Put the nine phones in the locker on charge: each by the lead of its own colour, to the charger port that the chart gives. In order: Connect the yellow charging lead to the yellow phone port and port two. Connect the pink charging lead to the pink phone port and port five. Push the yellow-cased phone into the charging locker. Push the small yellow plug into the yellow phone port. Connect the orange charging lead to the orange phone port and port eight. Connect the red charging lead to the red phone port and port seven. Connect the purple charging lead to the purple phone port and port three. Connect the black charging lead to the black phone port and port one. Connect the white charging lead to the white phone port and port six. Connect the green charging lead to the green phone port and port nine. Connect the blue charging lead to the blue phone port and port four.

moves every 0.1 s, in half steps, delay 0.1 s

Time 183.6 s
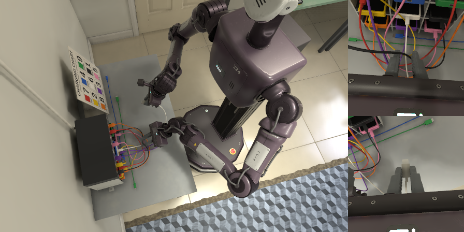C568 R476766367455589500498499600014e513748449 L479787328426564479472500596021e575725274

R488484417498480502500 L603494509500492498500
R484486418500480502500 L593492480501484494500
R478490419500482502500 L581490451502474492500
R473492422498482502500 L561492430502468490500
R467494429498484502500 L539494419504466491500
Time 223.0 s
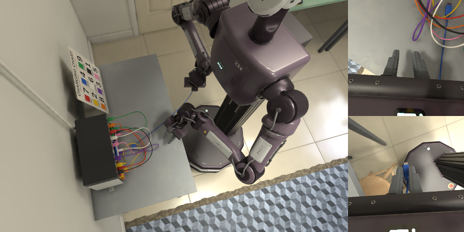C568 R539805418500595532600500502010e518730476 L502798335463586465431500572025e584739291

R591496552484502498500e497474522 L470514575503512497500
R593496550486502499500e488484508 L471514573505512497500
R589498549485502501500e493498496 L473514572504510499500
R575496542488500499500e519498504 L478510559502508498500
R558496532492500498500e537490519 L484506542502506498500
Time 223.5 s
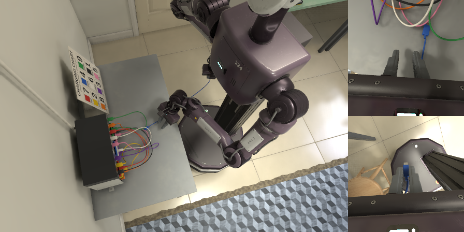C568 R565804433500599516600500499010e519724481 L493803358463588471439500579025e573744310

R533498518e526490514 L493504521502504500500
R511498505 L501500506
hold
L500498498500500500500
R502498498500500502500
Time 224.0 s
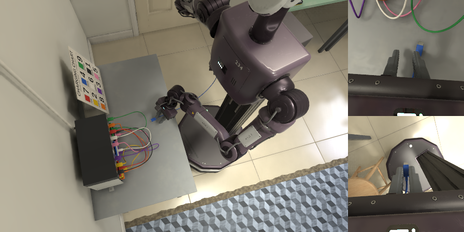C568 R571804437501599514600499499010e521723483 L491804362462588472441500581025e572745312

hold
L504498499
L505498497
hold
R502500498
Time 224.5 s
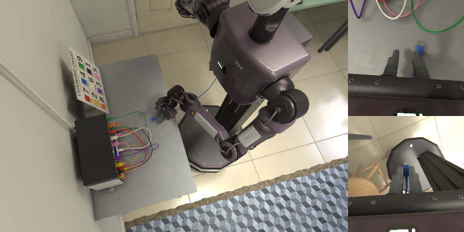C568 R571804437500599514600500499010e522724483 L491803362462588472441500581025e572744312

L502500498
hold
L492510506500506500500
L470530522500518500500
L463540526500522500500
L476538517500514500500
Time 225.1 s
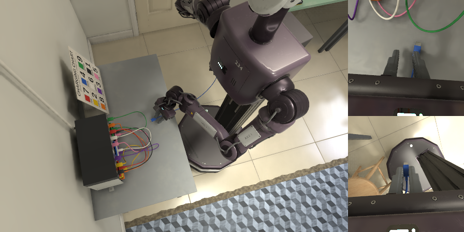C568 R571804437500599514600500499010e522724483 L487808365461588475448500585025e571745317

L488528508502508502500
L497516505
L500506502500502500500
hold
L502500498
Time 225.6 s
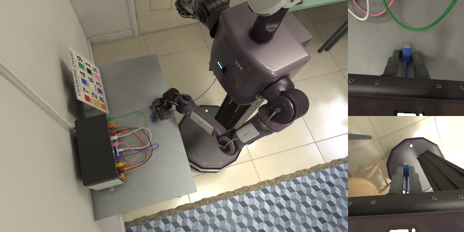C568 R571804437500599514600500499010e522724483 L484814367459588478453500588025e571745319

L502500498500500500475
hold
hold
hold
hold
hold
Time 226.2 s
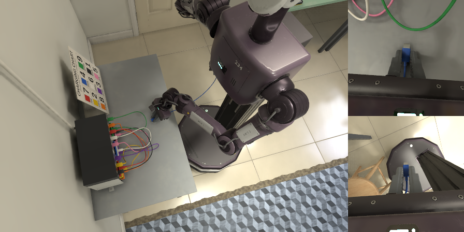C568 R571804437500599514600500499010e522724483 L484814367459588478453500588014e571745319

hold
hold
L511490507
L520482513
L521476517
L517476514
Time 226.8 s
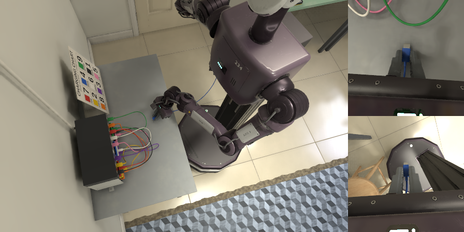C568 R571804437500599514600500499010e522724483 L487811369459588478453500588014e571745318

L510472509
L502470502
L492472492
L489476485
L509478479500498500500
